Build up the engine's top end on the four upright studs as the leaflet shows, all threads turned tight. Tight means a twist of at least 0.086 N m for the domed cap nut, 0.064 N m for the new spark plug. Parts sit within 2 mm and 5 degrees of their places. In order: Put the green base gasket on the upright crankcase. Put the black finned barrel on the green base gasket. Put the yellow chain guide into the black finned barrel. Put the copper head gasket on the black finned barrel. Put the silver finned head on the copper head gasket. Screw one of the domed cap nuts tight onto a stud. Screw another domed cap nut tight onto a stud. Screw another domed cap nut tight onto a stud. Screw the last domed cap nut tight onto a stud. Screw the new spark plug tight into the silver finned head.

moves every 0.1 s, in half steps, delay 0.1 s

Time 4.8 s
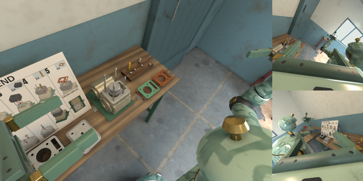C556 R600565320402506481482518597110e640632328 L485563278570508571568461438110e428627224

hold
R498500501
R488500507498502497500
R474502518498504492500
R456506531496508486500 L501498497
R438514544493510481500
R423526555493512476500e521480497
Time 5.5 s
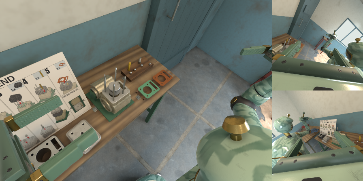C556 R595565324402512483486521597110e642630328 L485563278570508571568461438110e428627224

R414544563495514473500e526478494
R410564568495518468500e528476492
R409586571496518465500e525474492
R417606568497518464500e524476490
R430624563498516462500e526474489
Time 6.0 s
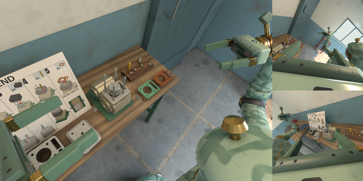C556 R572579341407537494505528596110e648624326 L485563278570508571568461438110e428627224

R447634552501514462500e526474489
R465638542502512464500e526474489
R482636532503510466500e523476488
R496626524503506470500e521478488
R504606514502504476500e517482490
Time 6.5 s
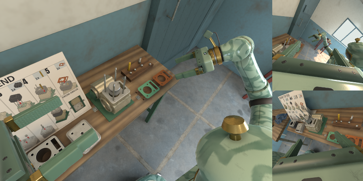C556 R559613354424565504525523594110e654618324 L484563278570508571568461438110e428627224

R509586507500504481500e514486492
R509558504501502486500e510488494
R507530500
hold
R501502497
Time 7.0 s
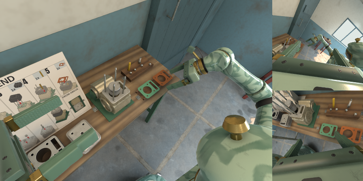C556 R560633357435576506530518594110e657614322 L485563278570508571568461438110e428627223

hold
hold
hold
hold
hold
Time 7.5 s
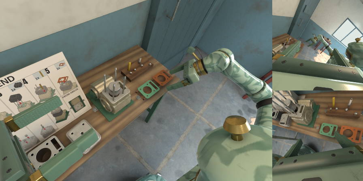C556 R560633356435576506530518594110e657614322 L485563278570508571568461438110e428627223

hold
R501494497 L502498499
R501486497e502486499 L502488496e494484482
R502474499502500499500e501472497 L502474496e493466465
R503460498e501460495 L503460493501500502500e497450455
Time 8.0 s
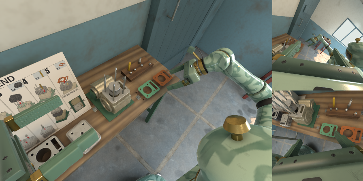C556 R560632356435576506530518594110e657613322 L485562278570508571568461438110e427626222

R502450496e499454494 L503452493e500442458
R501442497e498452497 L502444496e499434463
R500446500e496456498 L500446500e500438469
R500450500e497458495 L500448500e502442473
R500454500501500502500e499458494 L500454500e505448474
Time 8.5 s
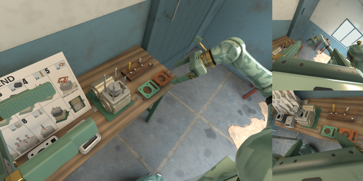C556 R561619356435576506530517594110e657602321 L485549277570508571568461438110e427610213

R500452500e499456494 L502454499e504448476
R500456500e498456497 L500456500e506450478
R500458500e497456495 L498456501e506450478
R500456500e497456495 L500456500e506448478
R502454499e498454497 L500456500e506446478
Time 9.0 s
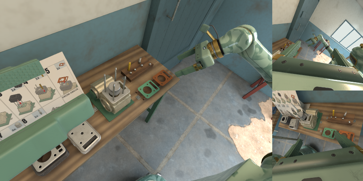C556 R560607356435576507529517594110e656590319 L485537277570508571568461438110e428595207

R502458499499500498500e498456497 L500456500e504448479
R500464500e498456497 L498462501e504450479
R498470501e499460494 L499470503e504456476
R498482501e500472496 L499482503499500498500e504468476
R500496500 L500494500e500484481
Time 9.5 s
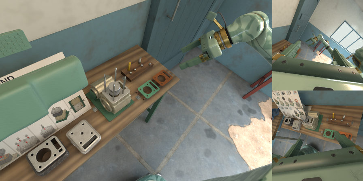C556 R560596356435576506530518594110e655579318 L485527277570508571568461438110e429582201

Le499496494
hold
hold
hold
B501499501
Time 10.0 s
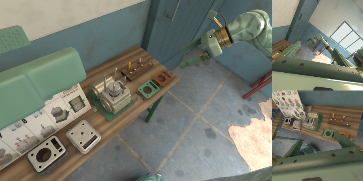C556 R560596357435576506530518594110e655577318 L485526278570508571568460438110e429580199

L500498500 B504496504
B509491510
B514486516
B519482520
B523479524
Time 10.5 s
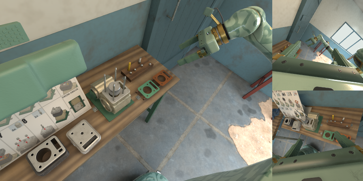C556 R558596361435576505527517595110e654577325 L484526280568508573569460440110e431580200

B526476527
B527474530
B528474531
B529474531
B528474529
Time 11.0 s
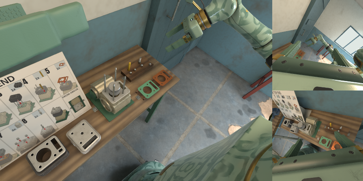C556 R546596377435576498517518597110e645577352 L481526290560508580575460447110e436580205

B525476526
B522479524
B518483520
B514487515
B509492509
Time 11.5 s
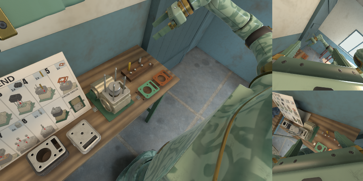C556 R534596392436576492508518598110e635577376 L478526299552508585580460454110e441580210

hold
hold
hold
R505502492501494502500 L493506492498502504500
R509510488502488503494 L482516490496504509500
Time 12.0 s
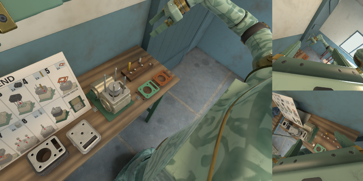C556 R532596394436576491507518598110e633577380 L477526300551508586580461456110e442580211

R516524476504478507500 L469532479495506515500
R523540465505468509500 L459552471495510519500
R526564459507462512500 L452576466493510523500
R526580459508460514500 L451592469492510521500
R526594459505460513500 L455604471492512521500
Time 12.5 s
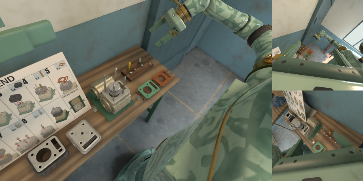C556 R536605388434572479484513598104e640578376 L468537294555519582582470452110e444582203

R523598461503464512500 L459608474493510520500
R521604464501468513500 L460612475494510517500
R520604467501470513500 L462612476493508516500e524520467
R518604468502472511500 L466612478493508516500e523518472
R518604468502474511500 L470612481495508515500
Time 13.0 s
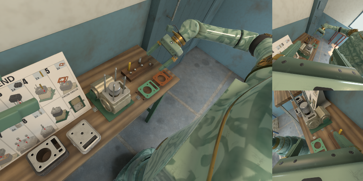C556 R542631378435565461452506588104e644585371 L457566287558532575582481445110e451587191

R518602471499476510500 L470614481495508515500
R516596476499478510500 L471614482495508515500
R512578481500482507500 L472612484497508514500
R510558485499486505500 L474614483496508512500
R507532491499492503500 L475614485496508512500
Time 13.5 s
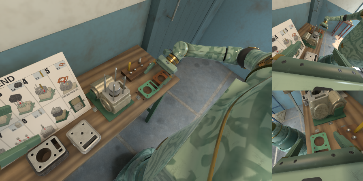C556 R546657371439558447435501576104e639598367 L449596282559542569579489440110e456591186

R502514496 L476614487496508512500
L478612487497508514500
L478614487497506514500
L478616487496506512500
L479612489496508512500
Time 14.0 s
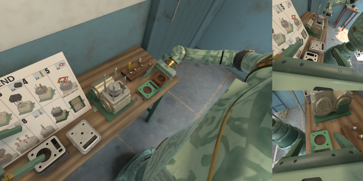C556 R546661370440557445432500574104e637601367 L442626278559550564575495435110e457596188

L483602491496508512500e504534530
L486588492496506509500
L491564493497504507500
L495538496499502505500
L496518498
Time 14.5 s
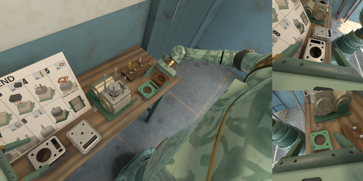C556 R546661370440558445432500574104e637601367 L438651276558556559572499430110e458603196

hold
hold
hold
L502498499
hold
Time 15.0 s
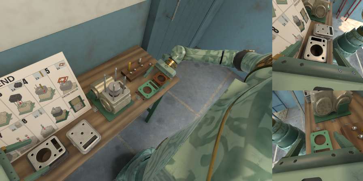C556 R546661370440558445432500574104e637601367 L437654275557557559571500430110e458604197

R499500503
hold
hold
hold
R496512498
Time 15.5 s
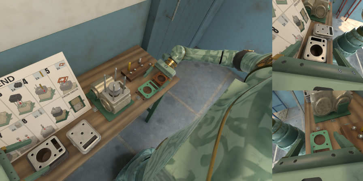C556 R546661371440557445432500574104e637601367 L438654275557557559571500430110e458604196

R490526494
R485542490499498503500
R483552487
R486544488
R493526492
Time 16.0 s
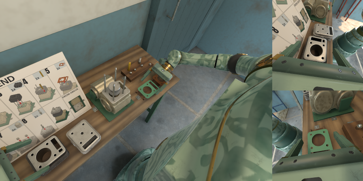C556 R543670369439556444432500573104e632607365 L438654275557557559571500430110e458604196

R498510497
hold
hold
hold
R500498500500500500473
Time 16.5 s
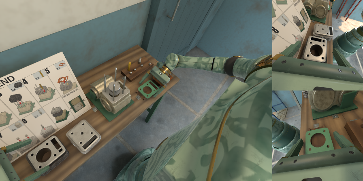C556 R542673368440557444432500573104e630609364 L438654275557557559571500430110e458604196

hold
hold
hold
hold
hold
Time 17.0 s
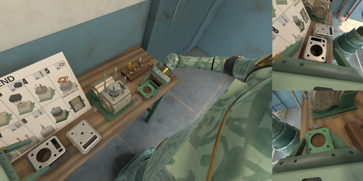C556 R542673368440557444432500573085e630609364 L438654275557557559571500430110e458604196

R500494500500500500490
R500486500
R500468500
R498446497
R494420494
